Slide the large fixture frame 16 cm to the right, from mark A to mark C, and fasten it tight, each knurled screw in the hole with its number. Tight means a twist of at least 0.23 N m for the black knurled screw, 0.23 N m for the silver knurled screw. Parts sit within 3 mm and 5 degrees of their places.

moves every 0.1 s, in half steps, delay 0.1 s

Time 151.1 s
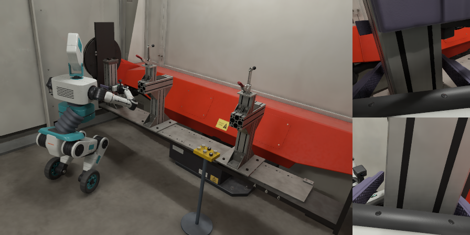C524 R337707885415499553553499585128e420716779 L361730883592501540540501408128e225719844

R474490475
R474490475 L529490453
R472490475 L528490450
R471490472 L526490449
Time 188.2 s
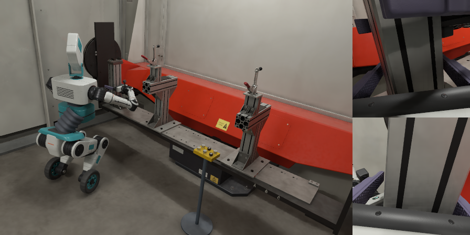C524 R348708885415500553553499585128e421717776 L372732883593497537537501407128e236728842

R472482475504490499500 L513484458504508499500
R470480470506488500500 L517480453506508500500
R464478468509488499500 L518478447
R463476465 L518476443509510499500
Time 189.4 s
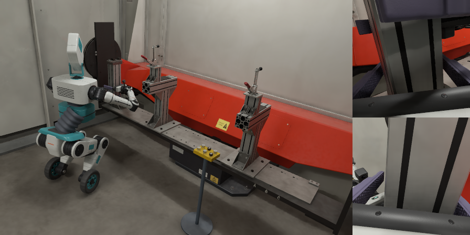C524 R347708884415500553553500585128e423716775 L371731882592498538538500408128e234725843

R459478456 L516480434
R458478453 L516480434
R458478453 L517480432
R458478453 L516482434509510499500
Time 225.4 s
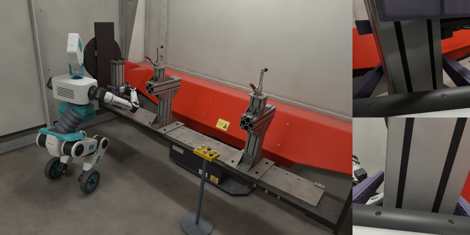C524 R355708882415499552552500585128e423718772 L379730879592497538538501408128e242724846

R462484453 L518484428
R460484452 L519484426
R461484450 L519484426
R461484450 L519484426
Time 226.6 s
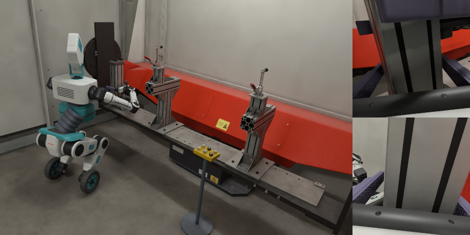C524 R353708878414499552552499586128e425719770 L377730876592497539539501408128e240723846

R462486448 L519486426
R462486448 L519486426
R460486448 L519486424506514500500
R458486445 L517486424
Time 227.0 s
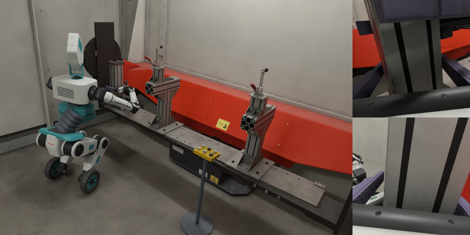C524 R353708878414499552552499586128e425719769 L376730875592497540540501408128e239723846

R458486445 L517486424
R460486446 L517486424
R460486446507486498500 L519486424
R460486446 L519486424
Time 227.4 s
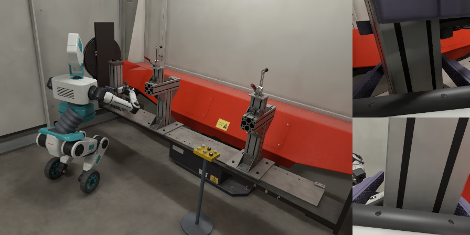C524 R352708876414499551551499586128e425719768 L375730874591497540540501409128e238723846

R462488448 L521486427
R462488448 L521486427
R462488448e505500489 L521486427506516500500
R462488448 L521486427
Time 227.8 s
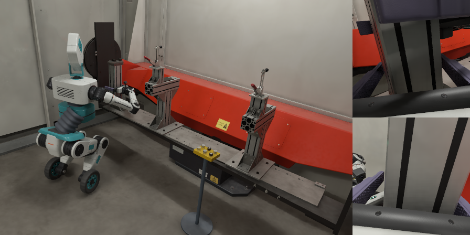C524 R351707875414499551551500586128e426719767 L374730873591497541541501409128e238723846

hold
hold
R482496476504494499500 L513494466504508499500
R499502497502500501500 L503500497500500500500
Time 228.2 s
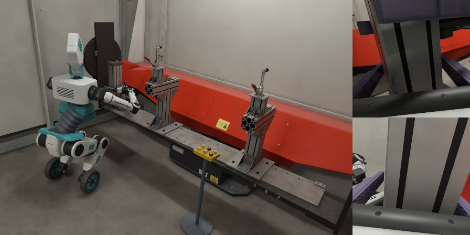C524 R350707874414499551551500586128e426719767 L373730872591497542542501409128e237724845

R506504506500506500500 L494502505499486504500
R511504512501512498500 L486506506498472508500
R512502516501516498500 L478506504497458510500
R510502516500520500500 L478506497496448507500e567532487
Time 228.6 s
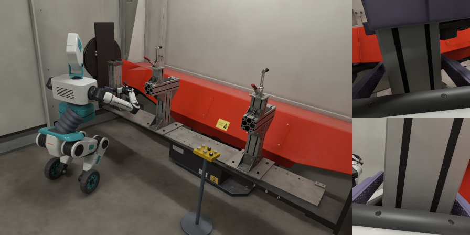C524 R352708875416499555555500584128e426719766 L372731872585500552552501415128e240724845

R516502517500522500500 L480506492497442503500
R518502516500522500500 L480506490501438498500
R519502514500520500500 L481504488506440495500
R519500512500520500500 L486500483511444493500
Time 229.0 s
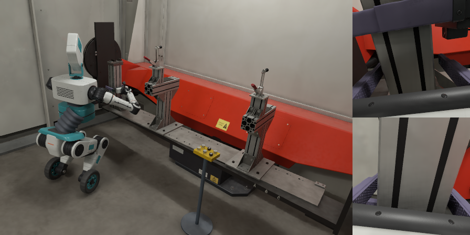C524 R354709879426500567567500574128e428718763 L367732871556503583583501444128e258734839

R516500509500518500500 L493500483513452493500
R515500507500514500500 L497498484513462493500
R509502505 L499498491508478496500
hold
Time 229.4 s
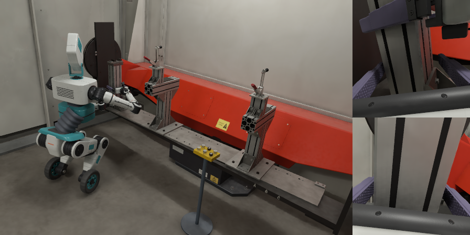C524 R358709881436500576576500564128e431715760 L365732868522493597597500477128e279740827

L500500500
hold
hold
R514498509501504498500 L511500499500504500500
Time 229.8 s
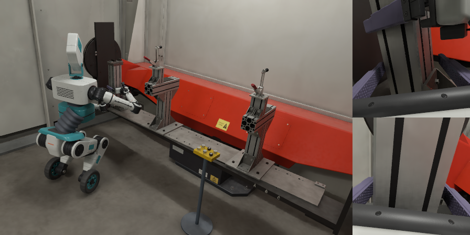C524 R358709881436500577577500564128e431716760 L365732867519492598598500480128e281740825

R524498516501508498500 L520500496500506500500
R536498519500510500500 L525498495500510500500
R545498524502512501500 L531498493498512499500
R550498528503514499500 L536498492498512499500
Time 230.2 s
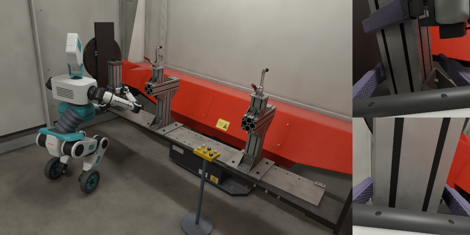C524 R358709881436501577577500564128e431715760 L365732867521492598598500479128e281740825

R558498530502516501500 L540498492500514500500
R561498532 L543498490500516500500
R565498535502518501500 L547498490500518500500
R567498535 L549498490
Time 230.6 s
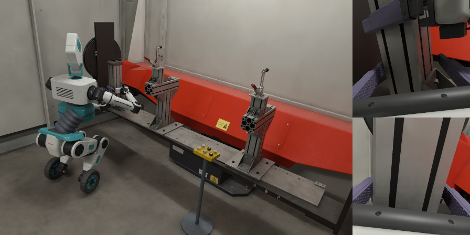C524 R358709881436501577577500564128e430715760 L366732868520492598598500480128e281740825

R567498535 L549498490
R568498536 L549498490
R568498536 L551498491
R570498538 L552498493500520500500
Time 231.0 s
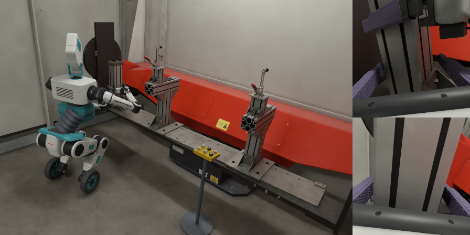C524 R359709882437501577577500563128e431715761 L367732869520492598598500480128e282740825

R572498539 L553498491
R570498538 L552496493
R572498539502518501500 L552496493
R574498540 L554496494
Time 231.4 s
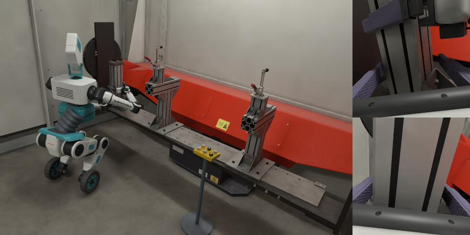C524 R360709883436501577577500564128e430716761 L368732870520492598598500480128e282739825

R575498540 L554496494
R575498540504520501500 L555496492
R575498540 L555496492500520500500
R575498540 L555496492500522500500
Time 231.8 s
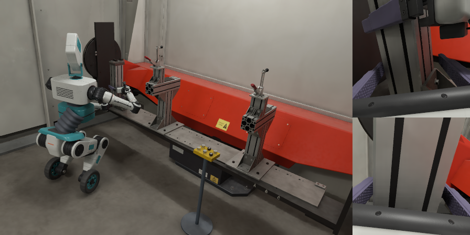C524 R362709885437500578578500563128e430716762 L369732871520492598598500480128e283739826

R575498542 L557496492
R575498540 L555496492
R575498540502520501500 L555496492
R577498541 L557496492
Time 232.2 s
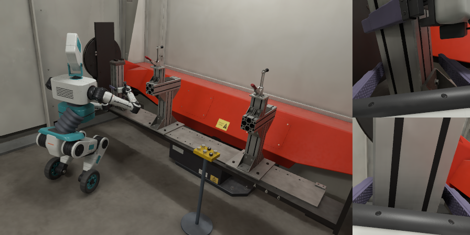C524 R363709886437500578578500563128e429717763 L370732873521492597598500479128e284738826

R577498541 L555496490500520500500
R575498540 L555496490
R577498541502520501500 L555496490
R577498541 L557496491
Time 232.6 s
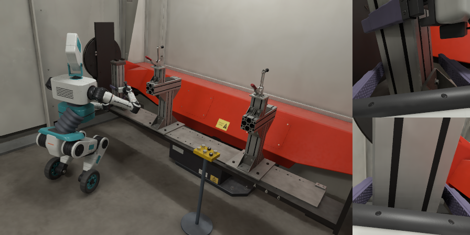C524 R364709887437501578578500563128e429717763 L372732874522492597598500478128e284738826

R579498541 L557496491500522500500
R579498541 L558496489
R578498539 L556496488
R578498539502522501500 L556496488
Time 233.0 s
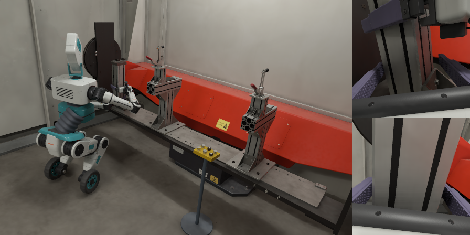C524 R366709889437501578578500563128e428717764 L373732875523492597597500477128e285737827

R578498539 L556496488
R578498539 L556496488500520500500
R578498539 L557496486
R578498539 L557496486
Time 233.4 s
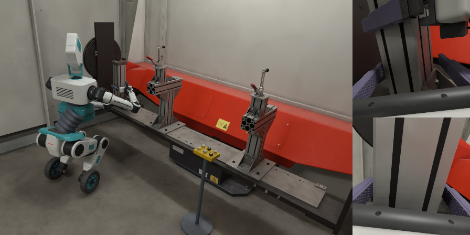C524 R367709890439501579579500561128e428717765 L374732877524493597597500476128e285737827

R578498539 L557496486
R578496539 L557496486500520500500e510488507
R578496539504520501500 L555496484e510488507
R577496536 L555496484
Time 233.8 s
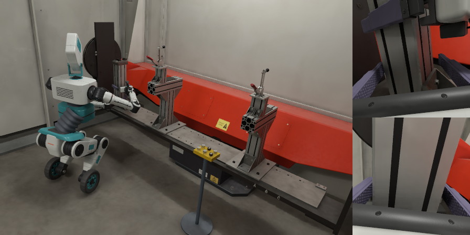C524 R369709891438501579579500562128e428717766 L376732878524493597597500476128e286736827

R575496536 L553496483
R575496536 L553496483
R575498534502520501500 L552496481500518500500
R575498534 L552496481
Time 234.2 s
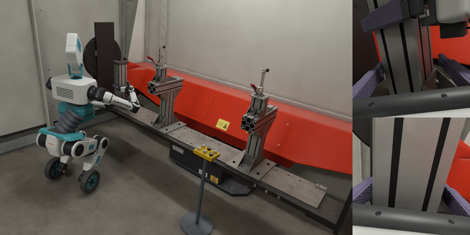C524 R370709893439501579579500561128e427717766 L377732879525493597597500475128e287735828

R573496533 L552496481
R573496533 L552496481
R573496533 L552496481
R575496534 L552496481500518500500
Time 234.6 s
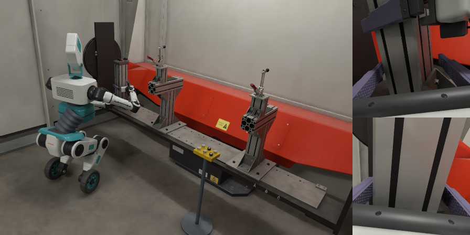C524 R371709893439501579579500561128e427717767 L378732880525493597597500475128e287735828

R575496534504520501500 L552496481
L552496481
R574496531 L553496479
R572496531
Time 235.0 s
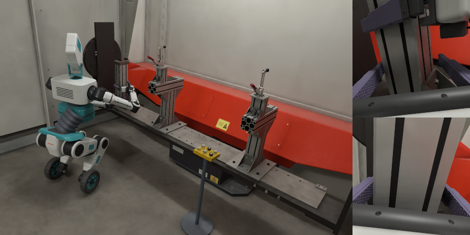C524 R372709894440501580580500560128e427717767 L379732881526493596597500474128e288734828

hold
hold
hold
R537498516502510501500 L525498487500508500500
R509498505500502500500 L507500498500504500500
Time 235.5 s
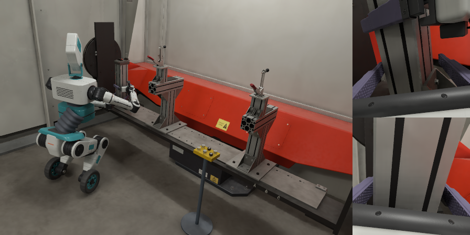C524 R372709895440501580580500560128e427717767 L379732881526493596597500474128e288734828

R498498499501496498500 L503500505499518502500
R495498494500490500500 L507500511499534502500
R485498493500484500500 L511498518497546501500
R476500490502480501500 L513498519497556501500
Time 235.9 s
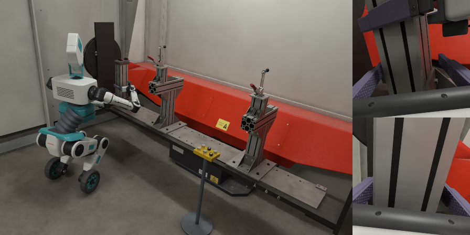C524 R372709894438501578578500562128e427716768 L380732882537494593593501463128e281734833

R476498488502478501500 L517498514497562501500
R480500483500478500500 L521500507499564502500
R484498483500480500500 L524500503499562502500
R488500484500482500500 L525500501497558503500
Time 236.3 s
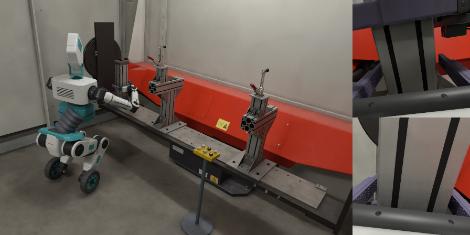C524 R367708891425501567567499575128e424718772 L383732885574495568568501426128e259727845

R492498485499484502500 L521498498497548503500
R494498486500486500500 L519500491499538502500
R496500492500492500500 L511504493499522502500
hold
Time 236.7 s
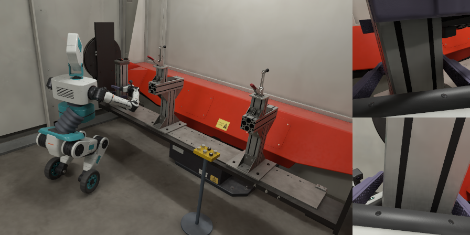C524 R365708888418500557557500582128e422717775 L388731885593497536536500407128e252724847

R500500500 L500500500
hold
hold
R492498491502498501500 L504496489502502501500
R484494485502496501500 L507490477503504499500
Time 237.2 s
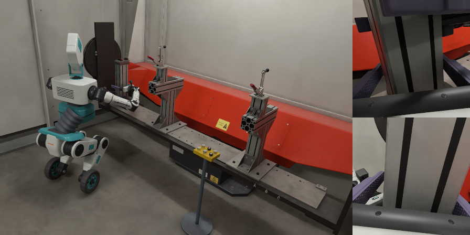C524 R364708888417500556556500583128e422717775 L388732885594498533533500406128e251725847

R479490481504492499500 L513486466504504499500
R474486477 L516482457506506500500
R468482473506490500500 L518478449507508498500
R465480470507488498500 L520474443509510499500
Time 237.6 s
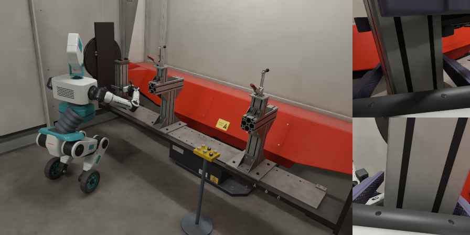C524 R364708887417500556556500583128e422717775 L388732885594498534534500406128e251723848

R464478468 L519474439
R460478467509488499500 L520474435
R459478464 L519474433
R459478462e503496499
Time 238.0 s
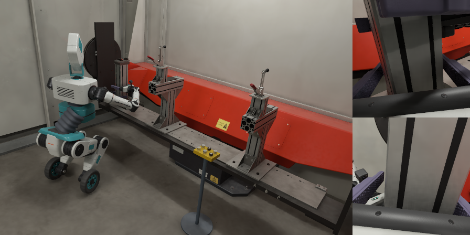C524 R364708887417499556556500583128e423717774 L388731884594498535535500406128e251722848

R459478462508486496500 L519476433
R459480462 L519476431
R459480462
R459480462 L521478431
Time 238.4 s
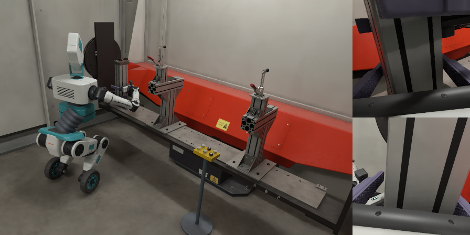C524 R363708886417499556556500583128e423716774 L387731884593498536536500407128e250722848

R460480460 L521478431
R460480460509486499500 L520478429
R460480460
R460480460 L520478429
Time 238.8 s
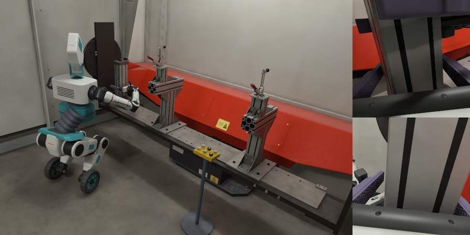C524 R363708886417499555555500583128e424717773 L387731883593498536536500407128e250721849

R459480458 L520478429
R459480458 L520480429
L520480429
R459480458 L522480429
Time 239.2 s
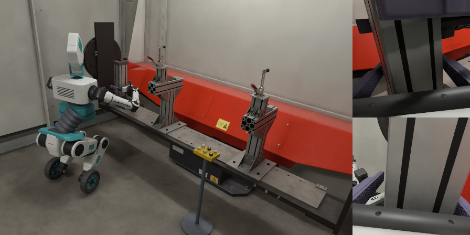C524 R362708885417499555555500583128e424717772 L386731882593498536536500407128e249721849

R461480458509486499500 L522480429
R461482458 L522480429
R459482458 L520480429509514499500
R459482458 L522480429
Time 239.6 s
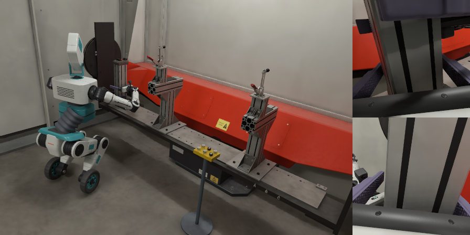C524 R362708884416499555555500584128e424717772 L385731881593498536536500407128e248721849

R459482458 L522480429
R461482458 L522482429
R461482458 L522482429
R461482458 L522482429509514499500
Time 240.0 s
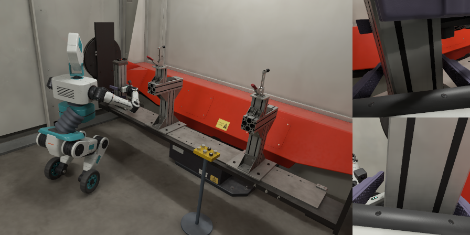C524 R361708883416499555555500584128e424717771 L385731881593498537537500407128e248721849

R461482458 L522482429
R461482458 L522482429508514500500e510492507
R459482456 L520482429
R461482458508486496500 L522482429
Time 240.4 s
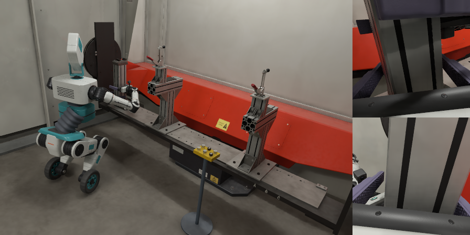C524 R360708882416499555555500584128e425718771 L384731880593497537538501407128e247721849

R461482458 L522482429
R459482456509486499500 L523482427
R459482456 L523482427
R459482456 L523482427
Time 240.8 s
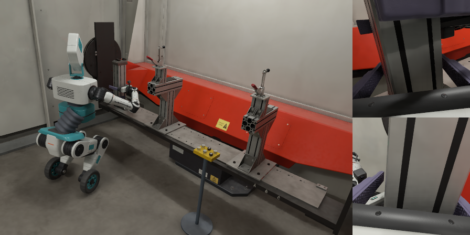C524 R360708881416499554554500584128e425718770 L384731879593497538538501407128e247720849

R459482456 L523482427
R459482456 L521482427
R458484453 L521482427
R458484453 L521482425508514500500
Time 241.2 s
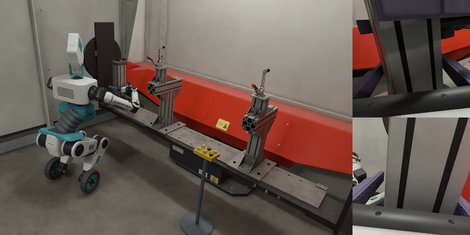C524 R359708881416499554554500584128e425718770 L383730878592497538538500407128e246720849

R457484451 L521482425
R458484453509486499500 L521484425
R458484452 L521484425
R458484452 L521484425
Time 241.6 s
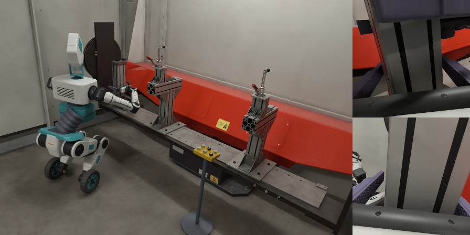C524 R359708880416499554554500584128e425718769 L382730877592498539539501408128e246720849

R458484453 L521484425
R458484452 L521484425
R458484452507484498500 L521482425
R458484452 L521482425
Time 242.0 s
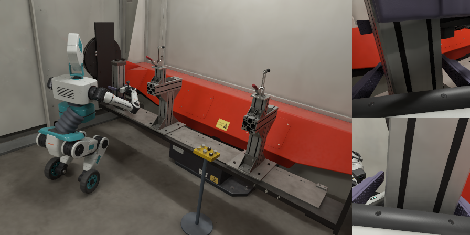C524 R358708879416499554554500584128e426718768 L381730876592497539539501408128e245720849

R458484452 L521484425
R457484451 L521484425508514500500
R458484452 L521484425
R458484452 L521482425
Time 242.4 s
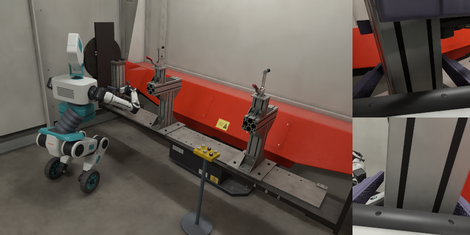C524 R357708877415499553553500585128e426718767 L380730875592498540540501408128e244720849

R458484452 L521482425
R458486452509486499500 L521484425
R458486452 L523484425
R458486452 L523484425
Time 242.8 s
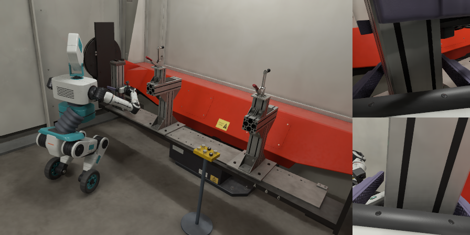C524 R356708876415500553553500585128e426719766 L379730874591498540540501409128e244719849

R458486452 L521482425
R458486452 L521482425
R459486450 L521482425
R459486450 L521484425
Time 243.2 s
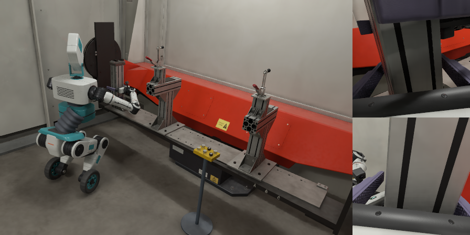C524 R355708875415499553553499585128e427719765 L379730873591498540540501409128e243720849

R459486450507484498500 L521484425
R459486450 L521484425506516500500
R459486450 L523484425
R459486450 L521484425
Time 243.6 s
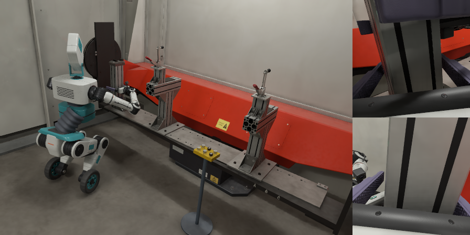C524 R355708874415499552552500585128e427719765 L378730872591497541541501409128e242720849

R459486450 L521484425
R459486450 L521484425508516500500
R458486447 L522484423
R460486448 L522484423
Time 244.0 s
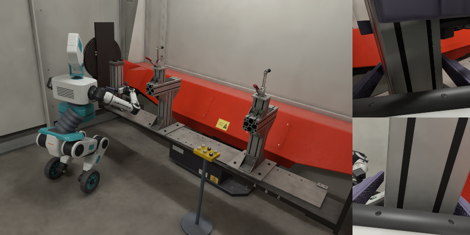C524 R354708873415499552552500585128e427719764 L377730871591497541541501409128e242720848

R460488448 L522484423
R459488450 L521484425
R460488452507486498500
L524484428506518500500
